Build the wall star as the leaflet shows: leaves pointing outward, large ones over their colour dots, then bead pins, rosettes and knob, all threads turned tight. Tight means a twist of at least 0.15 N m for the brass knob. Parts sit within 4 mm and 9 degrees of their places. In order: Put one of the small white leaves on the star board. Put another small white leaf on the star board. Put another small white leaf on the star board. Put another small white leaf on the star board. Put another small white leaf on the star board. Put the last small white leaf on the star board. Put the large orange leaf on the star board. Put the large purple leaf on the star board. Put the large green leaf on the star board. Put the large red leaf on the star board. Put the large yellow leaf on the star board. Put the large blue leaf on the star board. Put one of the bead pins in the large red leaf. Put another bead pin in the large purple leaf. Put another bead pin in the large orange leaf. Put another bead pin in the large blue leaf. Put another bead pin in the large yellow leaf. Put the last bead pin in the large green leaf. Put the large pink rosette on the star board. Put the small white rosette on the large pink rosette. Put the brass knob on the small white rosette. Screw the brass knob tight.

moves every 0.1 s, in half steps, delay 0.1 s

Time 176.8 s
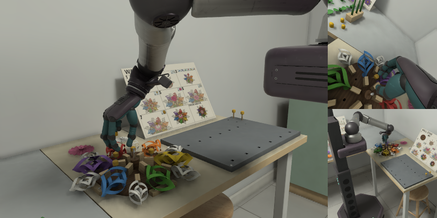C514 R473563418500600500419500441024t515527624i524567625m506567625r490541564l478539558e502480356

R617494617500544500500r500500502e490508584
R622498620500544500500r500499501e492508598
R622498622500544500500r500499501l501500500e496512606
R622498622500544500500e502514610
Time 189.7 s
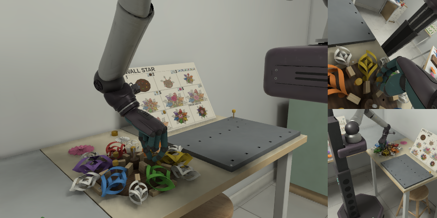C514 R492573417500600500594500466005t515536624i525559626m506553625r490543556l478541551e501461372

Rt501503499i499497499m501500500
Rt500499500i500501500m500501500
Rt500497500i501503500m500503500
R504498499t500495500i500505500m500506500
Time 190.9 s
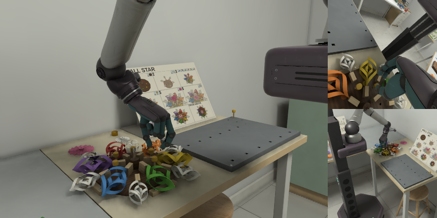C514 R497563424500600500598500480025t515527624i524566625m506567625r490541564l478540558e503452371

R593492631502422499500r500500501l500500501
R597496636502418499500r500500501
R597496636502416499500
R598498638502416499500l501499501
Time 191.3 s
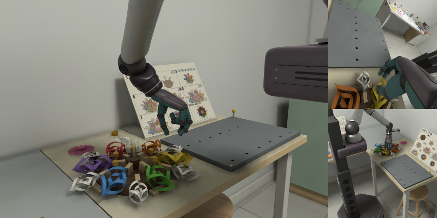C514 R510562443499600500598501520025t515527624i524566625m506567625r490541566l478540559e504449375

R598498638502416499500
R598498638502416499500
R598498638502416499500
R600498637502416499500
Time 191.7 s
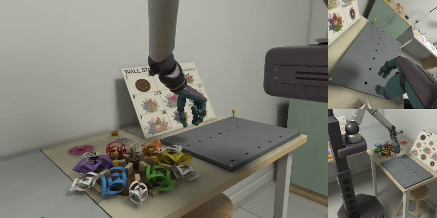C514 R523562462500600499583501556025t515527624i524566625m506567625r490540566l479539560e505447382

R600500637502416499500
R599498635502416501500
R597500636502416501500
R597498636502418501500
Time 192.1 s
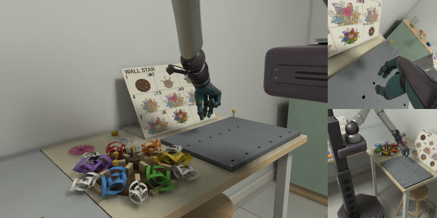C514 R537562483500600499551501586025t515527624i524566625m506567625r490540566l479539560e512443404

R595498636502418501500
R595498635501420502500e701468676
R590498626501424504500
R583496617501430504500
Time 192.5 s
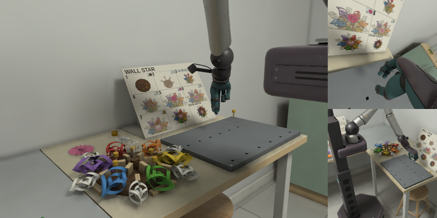C514 R553563506501600499505501600025t515527624i524566625m506567625r490540566l479539560e543436438

R575494603503438503500
R561492584503452503500
R547492565503464503500e685514545
R536492552503472503500e655520529
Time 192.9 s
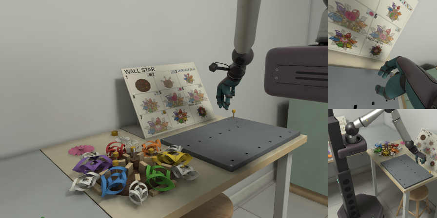C514 R563563520501600498475502597025t515527624i524566625m506567625r490540566l479539560e569435449

R530492545502476501500e616526519
R530492543502478501500e565526514
R529496539502478501500e518526511
R530498539502476499500e489530514
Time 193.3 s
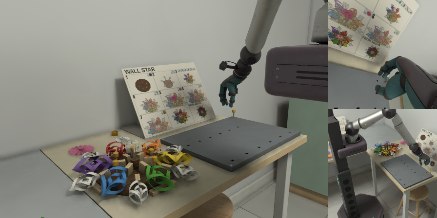C514 R568562527500600499462501592025t515527624i524566625m506567625r490540566l479539560e589438453

R541508554500466500500e477554521
R553516572500454500500
R550518569500456500500
R540518549500466500500
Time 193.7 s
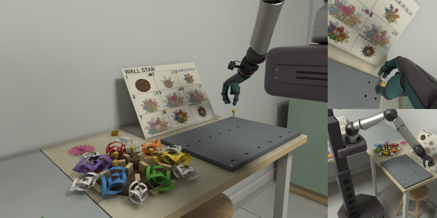C514 R574563536500600500447500585025t515527624i524566625m506567625r490540566l479539560e587445456

R522510525
hold
hold
hold
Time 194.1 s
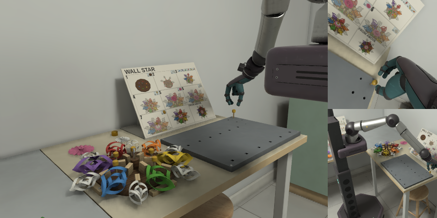C514 R579565542500600500436500576025t515527624i524566625m506567625r490540566l479539560e588455459

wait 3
R499498496
R496496495
hold
hold
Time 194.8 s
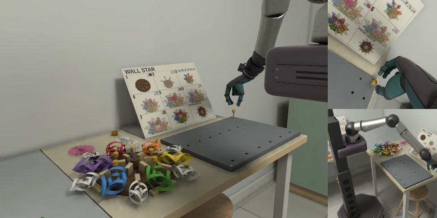C514 R579566543500600500435500576025t515527624i524566625m506567625r490540566l479539560e588455459

hold
hold
R501502498
R501506498
R501518498
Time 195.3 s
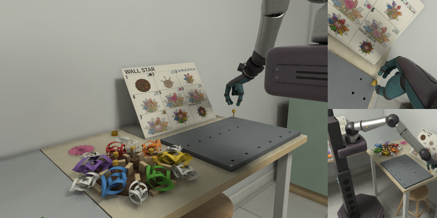C514 R578565542500600500435500576025t515527624i524566625m506567625r490540566l479539560e588454459

R499530498t500505500i500496500m500496500
R499540496
R499540498i500496500m500496500
R501532498t500504500i500496500m500496500
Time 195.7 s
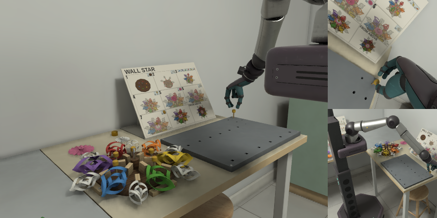C514 R578569542500600500435500576019t515530624i524564625m506564625r490540566l479539560e589458460

R501522498t500504500i500496500m500496500
Rt500504500i500496500m500496500
Rt500502500i500495500m500496500
Rt500502499i500499500m500500499
